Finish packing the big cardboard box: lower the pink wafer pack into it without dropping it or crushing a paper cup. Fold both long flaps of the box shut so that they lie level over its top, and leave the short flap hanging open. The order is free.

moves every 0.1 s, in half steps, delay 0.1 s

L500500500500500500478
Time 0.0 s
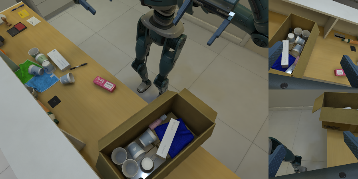C560 R461599410570553452448491415110e410627484 L536584344442559444427492568110e617607367

L495528496499508498500
L487574488497522495500
L481602485497532495500
L481610485497534495500
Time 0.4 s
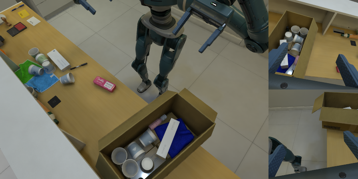C560 R461599410570553452448491415110e410627484 L533600342434560454440495580088e615623370

L481608486497532495500
L478608488496532493500e492578558
L476606489496532493500e498556553
L475606493496534493500
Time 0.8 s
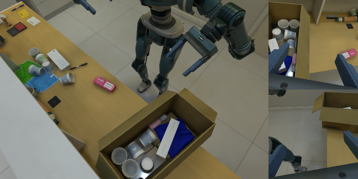C560 R461600410570553452448491415110e410627484 L528624339428562470461500592088e612642382

L467604499496534493500
L457602507496532491500
L448594515497530489500
L440588521499528489500
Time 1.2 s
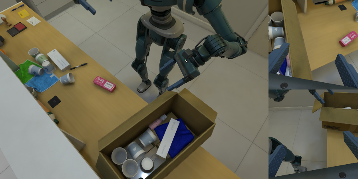C560 R461599410570553452448491415110e410627484 L519644341427566484482504598088e611647386

L432578529499526489500
L426568536497524489500
L422558541497522489500e452512462
L419550546499520487500e435522463
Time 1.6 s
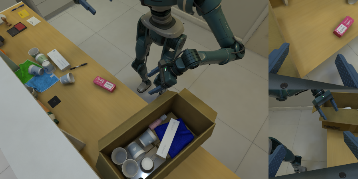C560 R461600410570553452448491415110e410627484 L503660349430572497502506600088e604648379

L414546547499520487500
L413544546499518489500
L416544547499518489500
L416542549499518489500
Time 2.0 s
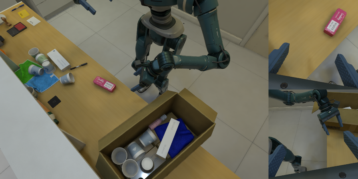C560 R461599410570553452448491415110e410627484 L484670360437578507517506598088e586654374

L414542547499518487500
L414544547499518487500
L414544547499518489500e404518509
L416544547499518489500e405512515
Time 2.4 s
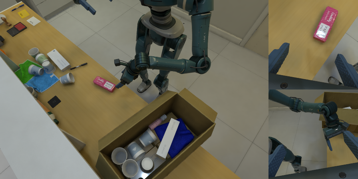C560 R461600410570553452448491415110e410627484 L464680370446583515532504595088e564658373

L416544547499518489500e405504513
L416544547499518489500e405496515
L416544547499518489500e403490519
L417542546499518489500e404484523
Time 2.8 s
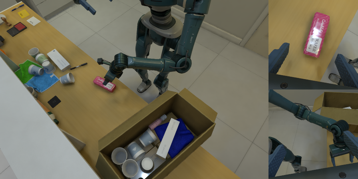C560 R461599410570553452448491415110e410627484 L446690381456587521545501589088e543658377

L439530533498512493500
L473512513499504498500
hold
hold
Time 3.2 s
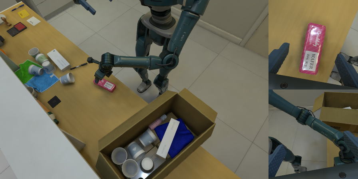C560 R461599410570553452448491415110e410627484 L437694386461589523550500586088e533655380

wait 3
L501500498
hold
hold
L500506500
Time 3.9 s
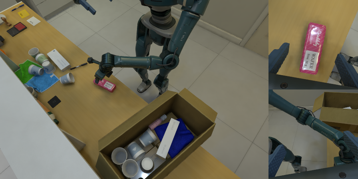C560 R461599410570553452448491415110e410627484 L437694386461589523550500586088e533656380

L501538504
L500570508500502500500
L499582510
L499578510
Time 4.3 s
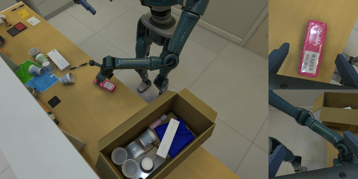C560 R461599410570553452448491415110e410627484 L437704387461589523551500586088e534658382

L498568508
L494556507
L490546506
L493538504
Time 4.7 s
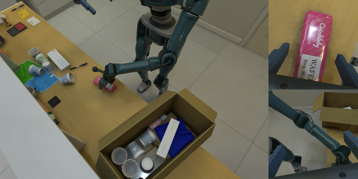C560 R461599410570553452448491415110e410627484 L436720389461589523551500586088e531659386

L495522503
hold
hold
hold
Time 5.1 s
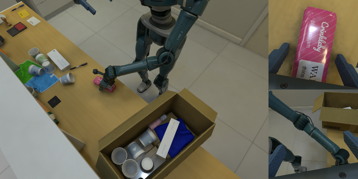C560 R461599410570553452448491415110e410627484 L435723389461589523551500586088e530659387

L500500500500502500464
hold
hold
hold
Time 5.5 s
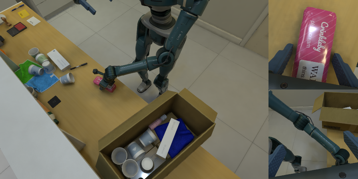C560 R461599410570553452448491415110e410627484 L435723389461589524552500586066e530659387

hold
hold
hold
hold
L501454498500498500500e512502495
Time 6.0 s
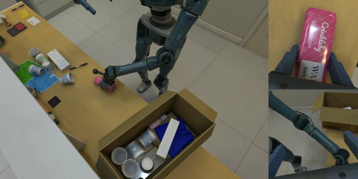C560 R461599410570553452448491415110e410627484 L435723389461589524552500586054e530659387

L504410493500494500500
L517400476500486500500
L530408459502480501500
L535414447502474501500
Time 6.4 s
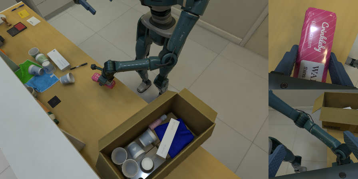C560 R461599410570553452448491415110e410627484 L439703384459589520543500590054e537658381

L538418444500470500500e538498473
L541420443500468500500e536496477
L543420441500470500500e532492476
L544422439500470500500
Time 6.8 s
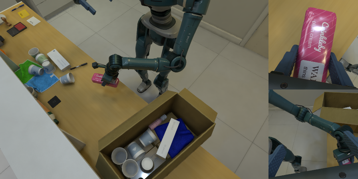C560 R461599410570553452448491415110e410627484 L447687373455589511523500597054e545657375

L544424439500468500500
L546426438500468500500
L551430437500468500500
L555434434500468500500
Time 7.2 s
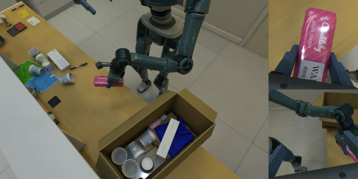C560 R461599410570553452448491415110e410627484 L458670359454589500499500600054e551653369

L560442434500468500500e528486481
L565450431500468500500e540478474
L569458430500466500500e553468467
L574464427500466500500
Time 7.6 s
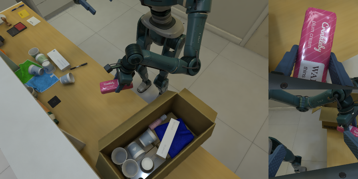C560 R461599410570553452448491415110e410627484 L472658344455589488474500597054e560648363

L576472428500466500500
L580482429500466500500
L582488429500468500500e551490495
L582492429500468500500e548492499
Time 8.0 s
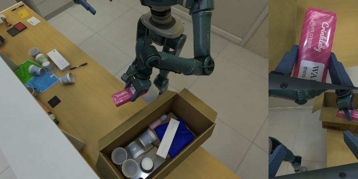C560 R461600410570553452448491415110e410627484 L489653327460589477450499587054e572644360

L584498430501468498500e548490501
L586500428501468498500e549488503
L585502432500470500500e545488504
L585502432498470499500e542488505
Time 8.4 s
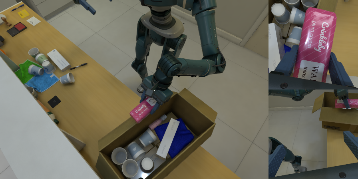C560 R461599410570553452448491415110e410627484 L508652311467589469430499572054e582642361

L586502430498468499500e536486504
L586500430500468500500e531484502
L580502437500472500500e525486501
L550500462498482499500
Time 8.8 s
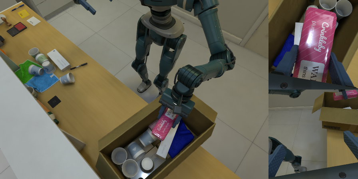C560 R461599410570553452448491415110e410627484 L526653296475589462416499553054e589639362

L516500488
hold
hold
hold
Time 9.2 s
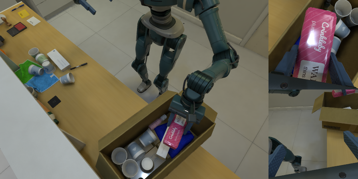C560 R461599410570553452448491415110e410627484 L530653293477589460413500549054e590639362

hold
L498498501
L497498503
hold
hold
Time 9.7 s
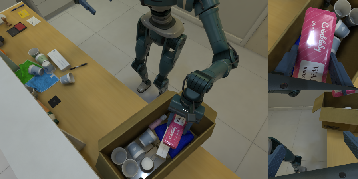C560 R461599410570553452448491415110e410627484 L530653293477589460413500549054e590639362

hold
L495538496
L491578495
L489592495501500498500
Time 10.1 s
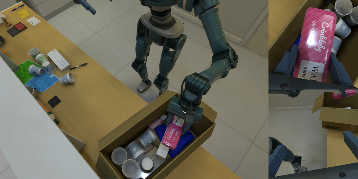C560 R461599410570553452448491415110e410627484 L529661293477589460413500549054e590641364

L489588495
L493578496e490528520
L494570498500502500500e490526520
L498560499
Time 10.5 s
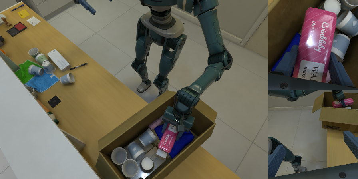C560 R461599410570553452448491415110e410627484 L527679292477589461413500549054e588647368

L500552500
L499530502
hold
hold
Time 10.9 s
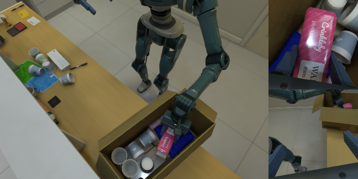C560 R461600410570553452448491415110e410627484 L527687292477589461413500550054e588649369

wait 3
L501498498
L502498499
hold
hold
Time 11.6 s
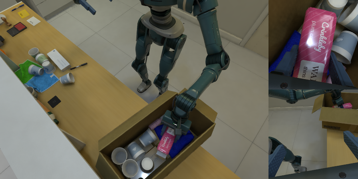C560 R461599410570553452448491415110e410627484 L527686292477589461413500550054e588649369

hold
L500502500
L500504500
L500506500
L500506500
L500506500
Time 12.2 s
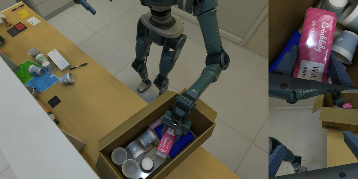C560 R461599410570553452448491415110e410627484 L527687291478589461413500550054e588649369

L498506501
L498506501
L500506500
L500506500
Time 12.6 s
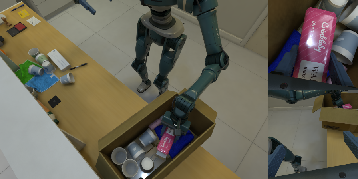C560 R461599410570553452448491415110e410627484 L527689292477589461413500550054e587650370

L500506500
L500506500
L500500500
hold
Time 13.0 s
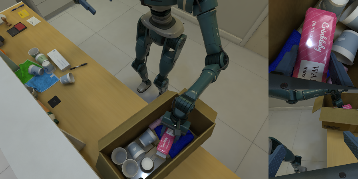C560 R461600410570553452448491415110e410627484 L527690292477589461413500550054e587650370

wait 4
L500500500500500500522
hold
hold
L500500500498500499500
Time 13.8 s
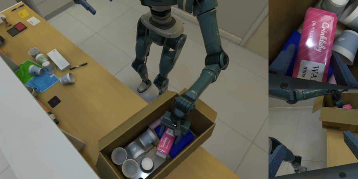C560 R461599410570553452448491415110e410627484 L527690292477589461413500550076e587650370

hold
hold
L504460501500500500534
L505422504
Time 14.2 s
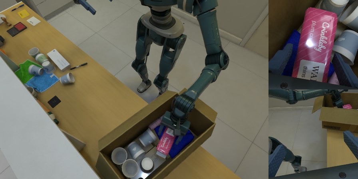C560 R461600410570553452448491415110e410627484 L528684292478589460413501549084e588649369

L507408504
L507410506
L508410502e503474480
L515414500499500502500e505474483
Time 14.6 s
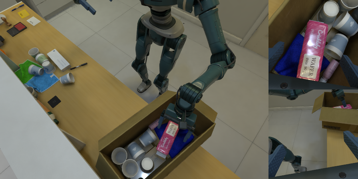C560 R461599410570553452448491415110e410627484 L529666293478589460413501550110e591643365

L538422492496506505500e527472493
L562436484493510509500e546474505
L582454475491514510500e555482519
L591470471490518512500e551490526
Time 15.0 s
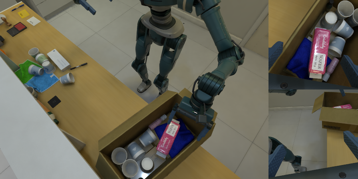C560 R461599410570553452448491415110e410627484 L544651288468585457418498557110e599637366

L596476468488518513500e542496528
L598478469488516513500e530500525
L598480469489516511500e522498517
L598482469486518513500e516496511
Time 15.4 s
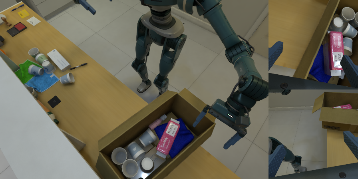C560 R461600410570553452448491415110e410627484 L563647282456578455425496566110e607637371

L597494473486518515500e510500509
L595510480483518516500e506504510
L583540494481516516500e501520519
L565566505481512517500e495534526
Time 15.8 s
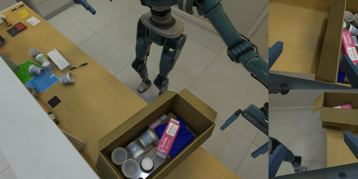C560 R461599410570553452448491415110e410627484 L584649278440565453436496576110e608638374

L541586517483508518500e487548534
L522594525483506516500e480554536
L510598530486504515500e477552537
L506598533486504513500e476544533
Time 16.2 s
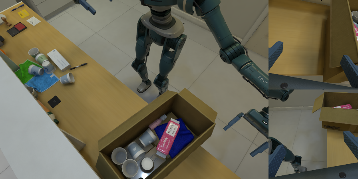C560 R461600410570553452448491415110e410627484 L591669283430550449440497580110e604649381

L503600534486504513500e474536526
L502592530486502513500
L501558519492502508500
hold
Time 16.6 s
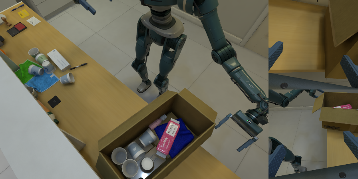C560 R461599410570553452448491415110e410627484 L592688289425539446442500581110e600655385

hold
hold
L482510491
L462518481
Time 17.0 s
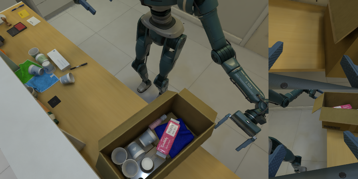C560 R461599410570553452448491415110e410627484 L589689288425539446442500581110e599655384

L455514475501498498500
L460504470
L472494465
L486486461
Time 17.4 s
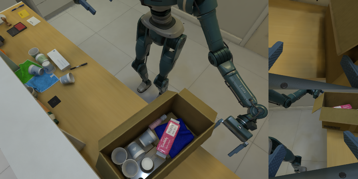C560 R461599410570553452448491415110e410627484 L582690282426540446441500581110e595654380

L506470454
L522450452
L524426457
L519410468502500499500e510460472
